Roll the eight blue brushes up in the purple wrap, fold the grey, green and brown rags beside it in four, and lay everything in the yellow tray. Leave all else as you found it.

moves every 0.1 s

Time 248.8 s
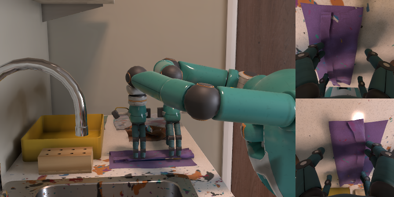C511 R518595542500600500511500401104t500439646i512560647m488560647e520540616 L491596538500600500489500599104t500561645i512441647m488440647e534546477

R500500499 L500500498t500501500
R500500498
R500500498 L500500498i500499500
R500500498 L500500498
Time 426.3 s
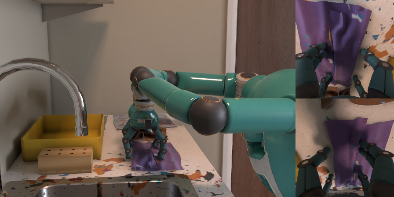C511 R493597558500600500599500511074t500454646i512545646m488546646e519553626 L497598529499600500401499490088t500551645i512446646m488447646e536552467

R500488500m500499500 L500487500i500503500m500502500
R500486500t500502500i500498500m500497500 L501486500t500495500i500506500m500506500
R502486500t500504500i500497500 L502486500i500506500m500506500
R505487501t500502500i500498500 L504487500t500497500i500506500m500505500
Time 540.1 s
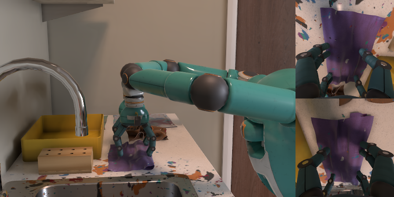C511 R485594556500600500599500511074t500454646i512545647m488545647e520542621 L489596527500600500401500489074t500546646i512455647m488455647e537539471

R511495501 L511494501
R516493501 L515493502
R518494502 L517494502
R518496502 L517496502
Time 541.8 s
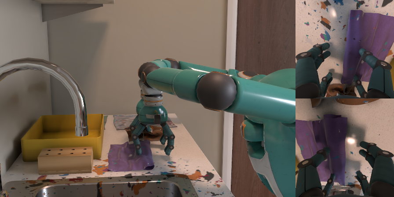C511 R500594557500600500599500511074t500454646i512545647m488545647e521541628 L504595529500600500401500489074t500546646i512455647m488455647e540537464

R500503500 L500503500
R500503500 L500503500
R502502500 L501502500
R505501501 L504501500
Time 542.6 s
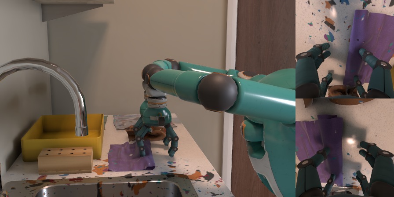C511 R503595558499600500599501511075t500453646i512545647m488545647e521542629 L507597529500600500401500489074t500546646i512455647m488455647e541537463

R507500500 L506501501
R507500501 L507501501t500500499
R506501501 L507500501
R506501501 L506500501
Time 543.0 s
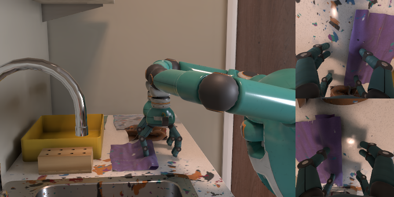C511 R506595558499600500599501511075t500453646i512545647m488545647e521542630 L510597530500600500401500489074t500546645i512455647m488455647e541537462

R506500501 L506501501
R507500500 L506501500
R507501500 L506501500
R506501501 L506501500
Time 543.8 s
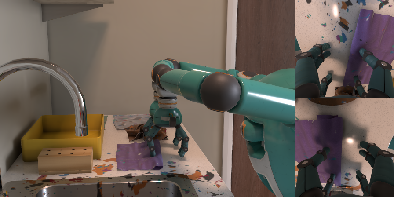C511 R512596559500600499599500511075t500453646i512545647m488545647e522542632 L516597530500600500401500489075t500547646i512455647m488455647e542537461

R507501500 L506501501
R506500500 L506501500
R506500501 L506501500
R506500501 L507500501t500499499
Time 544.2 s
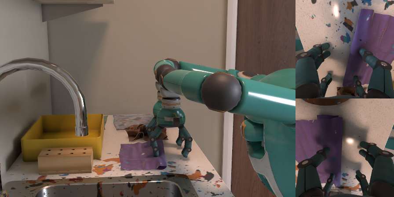C511 R514596559500600500599500511075t500453646i512545647m488545647e522542633 L518598530500600500401500489075t500547646i512455647m488455647e542537460

R505501501 L505500501
L502500500
hold
Rt500500499
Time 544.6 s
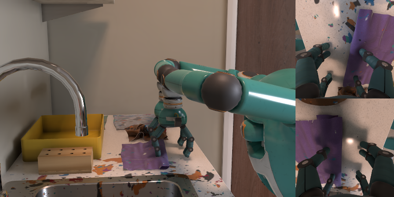C511 R515596559500600500599500511075t500453646i512545647m488545647e522542633 L519598531500600500401500489074t500546645i512455647m488455647e543536460

R500500500
hold
hold
Rt500500501
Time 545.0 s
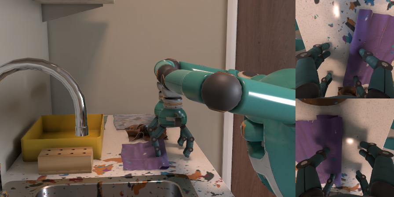C511 R515596559500600500599500511075t500453645i512545647m488545647e522542633 L519598530500600500401500489074t500546645i512455647m488455647e543536460

hold
hold
hold
hold
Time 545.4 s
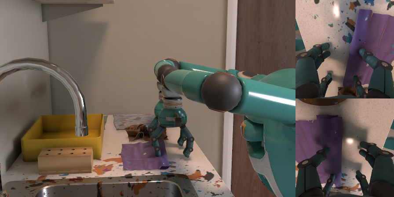C511 R515596559500600500599500511075t500453646i512545647m488545647e522542633 L519598530500600500401500489074t500546645i512455647m488455647e542536460

hold
hold
hold
Lt500500501
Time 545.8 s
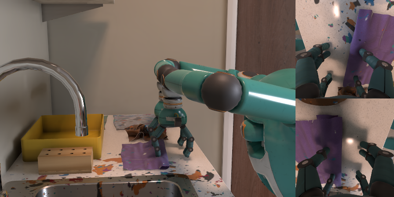C511 R515596559500600500599500511075t500453646i512545647m488545647e522542633 L519598530500600500401500489074t500546645i512455647m488455647e542536460

hold
hold
hold
R499496500t500501499 L500496500
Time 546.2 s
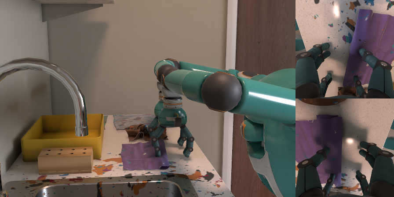C511 R515596559500600500599500511075t500453646i512545647m488545647e522542633 L519597530500600500401500489075t500546646i512455647m488455647e542536460

R499492501 L499492499
R498490502 L498490498501500500500
R497489502t500501500 L498489497t500498500i500502500m500502500
R495490505t500505501i500497500m500497500 L496490492t500497500i500503500
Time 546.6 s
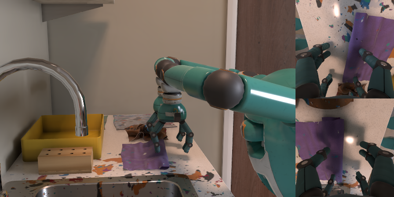C511 R514591560500600500599500511073t500455645i512545647m488545647e523540633 L519593529500600501401500489073t500545646i512456647m488456647e543535459

R493492510t500502501i500498500m500498500 L494493487t500498500i500502500
R491494514t500504500i500497500m500497500 L492494484t500497500i500503500m500503500
R490495515t500499500i500499500m500499500 L491494481t500500499i500501500m500501500
R490495515 L490495481i500499500
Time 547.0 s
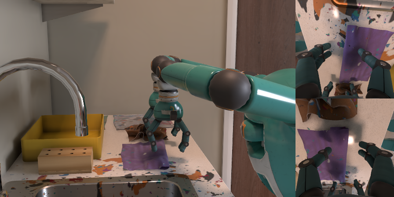C511 R510589566500600500599500511068t500457645i512543647m488543647e524539638 L515590522500600501401500489069t500543645i512458647m488458647e546534455

R491496515t500501500 L491497482t500500499i500501500
R492500513t500505500i500497500m500497500 L492500484t500496500i500503500m500503500
R493503511t500501500i500498500m500498500 L494503487t500498501i500502500m500502500
R495504508t500504500i500496500m500496500 L495504490t500495500i500503500m500503500
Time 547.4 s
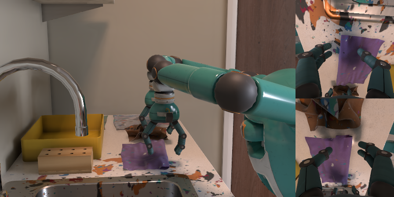C511 R507589571500600500599500511064t500460646i512541647m488541647e526540642 L512591515500600501401501489065t500541646i512459647m488459647e549535451

R496503506t500499500i500499500m500499500 L495503492t500501500i500501500m500501500
R498502504 L497502495t500501500i500499500
R499501502 Li500499500
hold
hold
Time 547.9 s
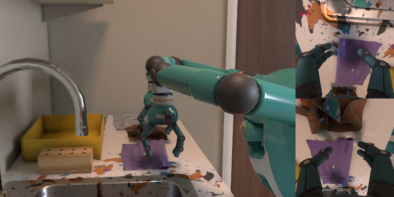C511 R506590573500600500599500511064t500459646i512540647m488540647e526541644 L511591513500600501401500489065t500541646i512460647m488460647e549536450

R500503499t500502500i500499500m500499500e500498499 L500503500t500495500i500505500m500505500
R500506499t500506500i500496500m500496500 L500506501
R501509500t500502500i500499500m500499500 L500509501t500495500i500505500m500505500
R501511500t500506499i500495499m500495499 L501510501t500495500i500505500m500505500
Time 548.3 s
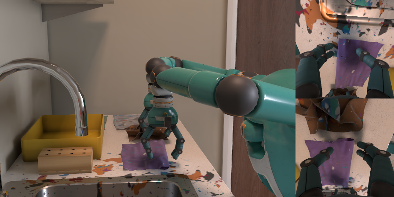C511 R506592573500600500599500511058t500463646i512538647m488538647e526541644 L511593514500600501401500489056t500537646i512464647m488464647e549537450

R501511500t500499500i500499500m500499500 L501511500i500503500m500503500
R501509499 L500509500i500503500m500502500
R500508499 L500507500t500496499i500503499m500504499
R500506500t500499500 L500506500t500499500i500501500m500501500
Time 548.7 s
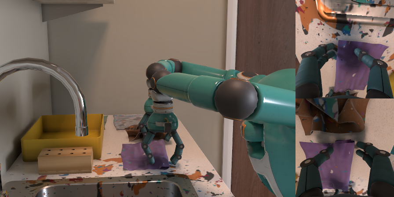C511 R506596572500600500599500511058t500462646i512537647m488537647e526543644 L511597514500600501401500489048t500533645i512468647m488468647e548539449

R500505500 L500505500
R500504500 L500504500t500501500m500499500
R500504500 L500504500t500501500
R500503500 L500503500
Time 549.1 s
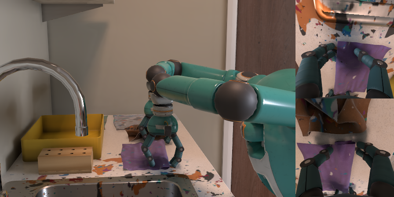C511 R506598573500600500599500511058t500462645i512537647m488537647e526544644 L511600514500600501401500489048t500533645i512468647m488468647e548540449

hold
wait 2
R500501501 L500501500
R500502500 L500502500
R500502500
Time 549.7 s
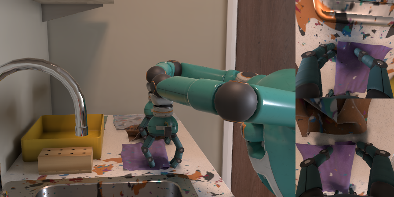C511 R506599573500600500599500511058t500462645i512537647m488537647e526544644 L511600514500600500401500489048t500533645i512468647m488468647e548540449

R500503500 L500503500
Rt500502500i500498500m500498500 Lt500498500i500502500m500502500
Rt500507499i500495499m500495499 Lt500494499i500505499m500505499
Rt500513498i500491499m500490499 Lt500489498i500508499m500508499
Rt500515497i500489498m500489498 Lt500489498i500509499m500508499
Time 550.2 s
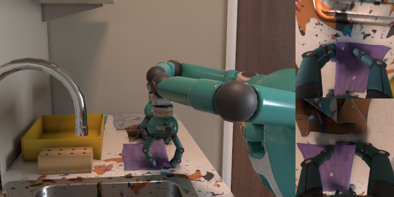C511 R506599572500600500599500511048t500468644i512533646m488533646e526545644 L511600514500600501401500489039t500528644i512471646m488472646e548540449

Rt500506500i500494500m500494500 Lt500494499
Rt500501501i500495500m500497500 Lt500498500
Ri500498501 L499502500i500502500
Rt500496501i500501501m500501501 Lt500503501i500499501m500499501
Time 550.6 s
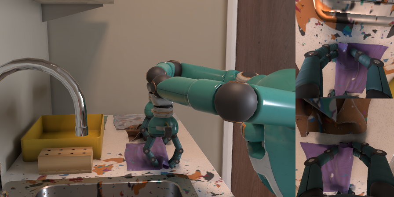C511 R507599573500600500599500511034t500475644i512527646m488526646e526545644 L511600514500600500401501489028t500522644i512476645m488477645e548540449

R499503500t500493502i500503501m500504501 L499503500t500505502i500497501m500497501
Ri500504501m500504501 Lt500506502i500496501m500496501
Rt500493502i500504501m500505501 Lt500506501i500496501m500496501
R500503500i500505501 L500503500t500506501m500496501
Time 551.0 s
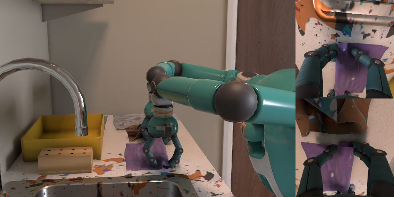C511 R506599572499600500599501511040t500471645i512529646m488529646e526545644 L511600514500600501401500489033t500525645i512475646m488475646e548540449

Rt500494501 L500503500500500500500t500506501i500496501m500496501
R499503501t500494500m500503500 Lm500495501
R499502501t500497500i500501500m500501500 L500502499t500499500i500500501m500500501
Rt500503500i500498500m500498500 Lt500492498i500505499m500505499
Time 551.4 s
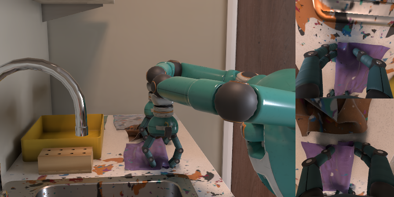C511 R506599572500600500599500511048t500466645i512531647m488532647e526545644 L511600514500600501401500489038t500529645i512474646m488474646e548540449

Rt500510499i500494499m500493499 Lt500486497i500509498m500510498
R500503500t500515497i500489498m500489498 Lt500486496i500510497m500511497
Rt500515496i500489497m500489497 L499502500t500493499i500506499m500507499
Rt500508498i500493499m500493499 Lt500499501i500502501
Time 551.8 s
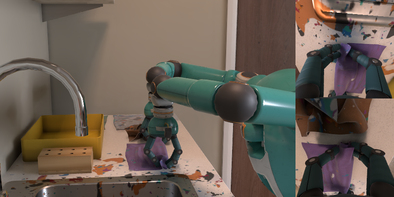C511 R506599572500600500599500511025t500480643i512522645m488522645e526545644 L511601514500600501401500489014t500515642i512483644m488484644e548540449

Rt500502500 L500502500t500502502m500500502
R500501501t500498502i500500501m500500501 Lt500503502i500499502
R500502501i500501501 Lm500499501
R499503500t500497502m500501501
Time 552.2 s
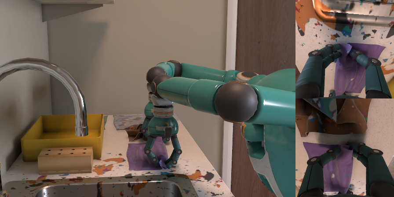C511 R507599573500600500599500511020t500482643i512519645m488520645e526545644 L511600514500600501401500489015t500516643i512484645m488485645e548540449

Ri500502501 Lm500498501
Rm500501501 Lt500503501
R500503500t500496502i500502501m500502501 Li500497501m500497501
Rt500494502i500504501m500504501 L500502500t500505501i500495501m500495501
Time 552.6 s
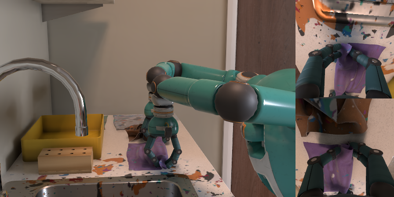C511 R507599573500600500599501511021t500482644i512520645m488520645e526545644 L511600514500600500401500489016t500517644i512484645m488485645e548540449

R499502500t500491502i500507501m500506501 Lt500507502i500493502m500492502
Rt500490502i500507501m500507501 Lt500507501i500492501m500492501
Rt500491502i500506501m500506501 L500503500t500507501i500493501m500492501
Rt500492502i500505501m500505501 L500503500t500506501i500493501m500493501
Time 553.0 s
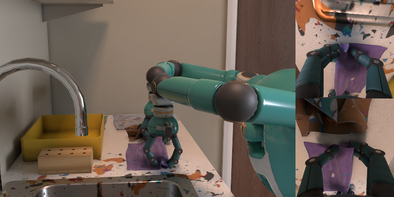C511 R506599572499600500599501511033t500475645i512526646m488526646e526545644 L511600514500600501401500489027t500523645i512479646m488479646e548540449

R500503501t500493501 Lm500494501
R500503501t500493501 Lt500503501i500494501
Rt500501500i500499500m500499500 Lt500499500i500500501m500500501
Rt500509498i500495499m500494499 L500503500t500493498i500505499m500506499
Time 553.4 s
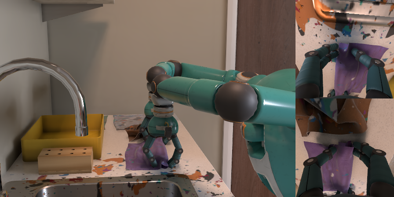C511 R506599573499600500599501511040t500471645i512528646m488528647e526545644 L511600514500600501401500489032t500525645i512476646m488476646e548540449

R500502500t500515497i500490498m500490498 L500502500t500487496i500510498m500510498
Rt500515496i500489497m500488497 Lt500486496i500511497m500511497
R499502500t500512497i500490498m500490498 L499502500t500490497i500509498m500509498
Rt500505499i500495499m500494499 Lt500495499
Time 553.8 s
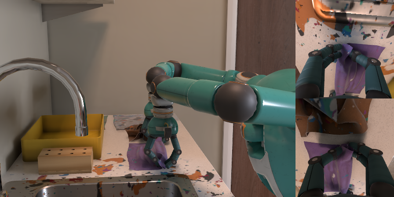C511 R506599573500600500599500511012t500487642i512517644m488517644e526545644 L511601514500600500401500489008t500511641i512487644m488487644e548541449

R500501500t500500501i500498501m500498500 L500501500t500501502i500501501m500502501
R500502500t500497502i500500501m500500501 L500502500t500503503i500499502m500499502
Rt500497502i500501501m500501501 L500503500t500504503i500498502
R500503500t500497502i500502501m500502501
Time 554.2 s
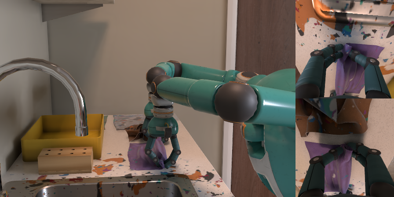C511 R506599573500600500599500511010t500487642i512515644m488515645e526545644 L511601514500600501401500489006t500511643i512489644m488489644e548540449

Rt500496502m500502501
Ri500503502m500503502 L500503500t500504502i500498502
Rt500495502 Li500497502m500497502
R500503500t500494503i500504502m500504502 Lt500506502i500495502m500495502
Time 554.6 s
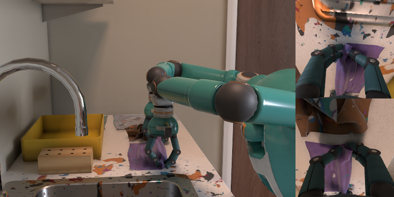C511 R506599573499600500599501511012t500486643i512515645m488515645e526545644 L511600514500600500401500489007t500512643i512489645m488488645e548540449

R500503500t500492502i500506501m500506501 L500503500t500507502i500493501m500493501
R500503500t500492502i500506501m500506501 Lt500507502i500492501m500493501
Rt500492502i500506501m500506501 L500503500t500507502i500493501m500493501
R500502501t500492502i500505501m500505501 Lt500507502i500494502m500494502
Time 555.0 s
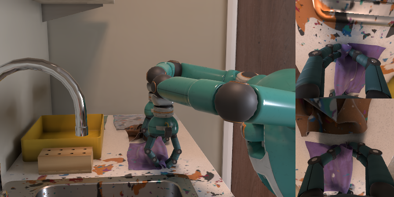C511 R506599572499600500599501511021t500481644i512520646m488519646e526545644 L511600514499600501401500489016t500517644i512483645m488483646e548540449

Rt500499501i500500501m500500501 L500503499t500505502i500497502m500497502
R499503500t500505499i500496499m500495499 L500503499t500503501i500497501m500498501
R499503500t500510497i500491498m500491498 L500503499t500495499i500503499m500503499
Rt500512496i500490497m500490497 Lt500489497i500507498m500507498
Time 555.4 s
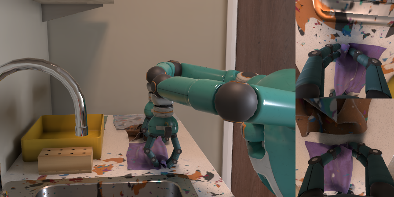C511 R506599573500600500599500511016t500484643i512517645m488517646e526545644 L511600514500600501401500489019t500519645i512482646m488482646e548540449

Rt500510496i500491497m500491497 L500502500t500486495i500510497m500510497
Rt500506499i500495499m500494499 Lt500489496i500509497m500509497
Rt500500501i500499500m500498500 L500501500i500505499m500506499
R500501500t500498502i500501501m500500501 L500502500t500500501i500501501m500502500
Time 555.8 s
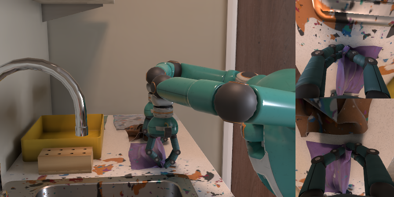C511 R506599573500600500599500511002t500492642i512511644m488511644e526545644 L511601514500600501401500489000t500506641i512491643m488491644e548541449

R500503500t500497502i500501501m500501501 Lt500503502i500499501m500499501
Rt500496502i500502501m500501501 L500502500t500504502i500498501m500498501
Ri500502501m500502501 L500503500t500504503i500497502m500498502
R500503500t500495502 Lm500497502
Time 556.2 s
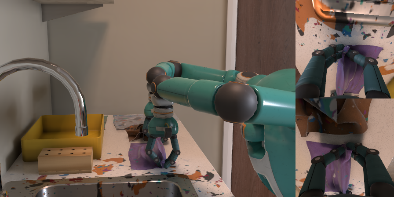C511 R506599573500600500599500511004t500491642i512512645m488511645e526545644 L511601514500600501401500489000t500508643i512491644m488491644e548541449

Ri500502501 Lt500504502i500496502
Rt500495503 Lt500503502i500497502
R500502500m500503501 L500503500t500504502
Rt500495503i500503502 Lt500505502i500496502m500496502
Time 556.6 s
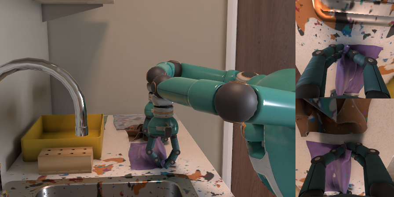C511 R507599573500600500599500511006t500490643i512513645m488513645e526545644 L511600514500600501401500489001t500509643i512491645m488491645e548541449

R499503500t500497502i500501501m500501501
Rt500501500i500497499m500496499 L500503500t500505502
R499503500t500505498i500494498m500493498 L500502499t500505502i500496502
Lt500505502i500495502m500496502
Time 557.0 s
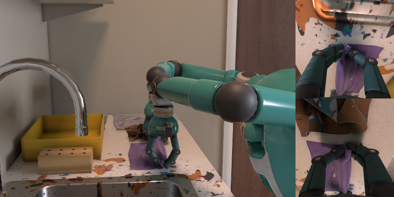C511 R506599572500600500599501511003t500491643i512512645m488511645e526545644 L511600514500600501401500489004t500511644i512490645m488490646e548540449

Rt500507498i500493498m500493498 L500503500t500501501i500499501m500499501
Rt500508497i500493497m500493497 L500503500t500496499i500502499m500503499
Rt500508497i500493498m500493498 Lt500492497i500506498m500506498
Rt500507497i500494498 Lt500492497
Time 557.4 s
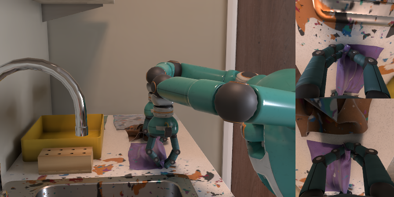C511 R506599572500600500599500511000t500493642i512509645m488509645e526545644 L511600514500600501401500489000t500509644i512491645m488491645e548541449

Rt500508497i500493498m500492497 Lt500491496i500507497m500507497
R500503501 Lt500491496i500507498m500508497
Rt500509496 Lt500491496
Ri500492497m500492497 Li500507498
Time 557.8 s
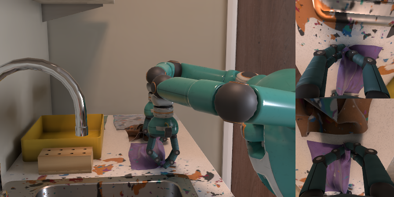C511 R506599573499600500599501511000t500493643i512509645m488509645e526545644 L511600514500600501401500489000t500506643i512494645m488493645e548541449

Lt500491496m500508497
L499503499i500507497
hold
hold
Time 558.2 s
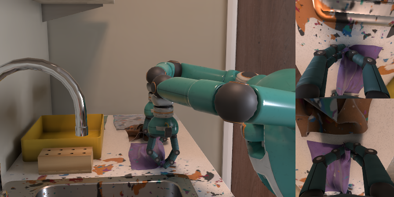C511 R506599573499600500599501511000t500493643i512509645m488509645e526545644 L511600514500600501401500490000t500506643i512494645m488493645e548541449

R500502500501500499500
R500503500
hold
L499502500
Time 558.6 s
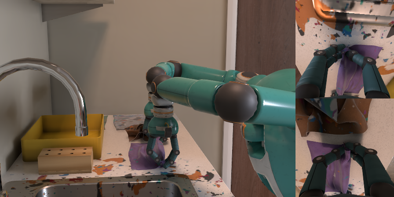C511 R506599572500600500599500511000t500493643i512509645m488509645e525545644 L511600514500600501401500489000t500506643i512494645m488493645e548541449

hold
hold
hold
R500501501 L500500499
R500498501 L500498499
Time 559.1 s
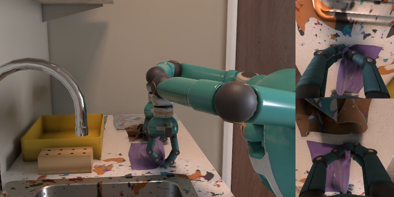C511 R506599573500600500599500511000t500493643i512509645m488509645e525545644 L511600514500600501401500489000t500506643i512494645m488493645e548541449

R499495500 L500495499t500490495
R499493500 L500492500
R499492500 L500491500
R499492500m500492497 L500492500
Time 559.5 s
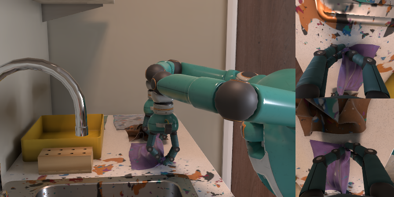C511 R506596573500600500599500511000t500493643i512508645m488509645e526544644 L511597514500600500401500489000t500506643i512494645m488494645e549539449

R499492500 L500492500
R499492500 L500492499
R499493500 L500493499
R499495500 L500495500
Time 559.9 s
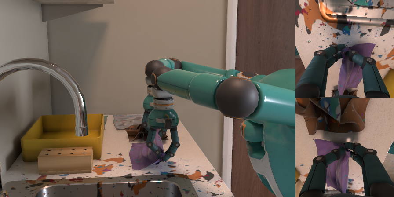C511 R506593573500600500599500511000t500493643i512508645m488508645e526542643 L511594514500600501401500489000t500506643i512494645m488494645e549538449

hold
hold
hold
hold
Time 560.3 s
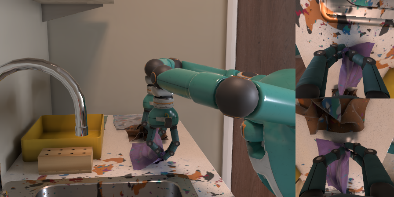C511 R505592573500600500599500511000t500493643i512508645m488508645e526542643 L511593514500600501401500489000t500506643i512494645m488494645e549538449

hold
hold
hold
hold
